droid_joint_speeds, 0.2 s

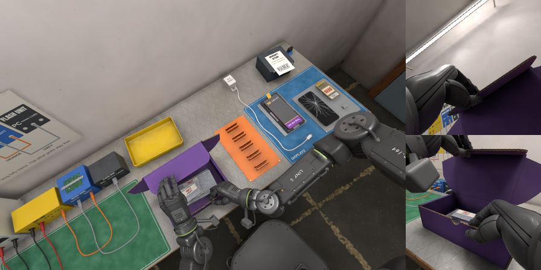R joints 47 33 -102 107 -26 -52 136, 437 25 65, 23 61 -76, 97 -7 23, 0, tips 13 34 104, 19 45 106, 4 44 104, -10 40 103, -23 41 92. L joints 16 32 -52 101 -103 -41 132, 541 76 218, 92 -33 -23, -23 4 -97, 0, tips 13 -31 105, 18 -42 105, 3 -44 104, -11 -43 104, -22 -41 92. Torso joints 830. Base. Camera 341 44 808, 37 -20 -91, -67 -73 -11

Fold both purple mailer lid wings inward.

[0.00, 0.00, 0.00, 0.00, 0.00, 0.00, 0.00, 1.00, 0.000, 0.000, 0.000, 0.000, 0.000, 0.000, 0.000, 0.000, 0.000, 0.000, 0.000, 0.000, 0.000, 0.000, 0.000, 0.14, -0.14, -0.22, -0.51, -0.58, -0.53, 0.52, 1.00, 0.000, 0.000, 0.000, 0.000, 0.000, 0.000, 0.000, 0.005, -0.003, 0.000, 0.000, -0.005, 0.000, 0.000, 0.000, 0.000, 0.000, 0.000, 0.00]
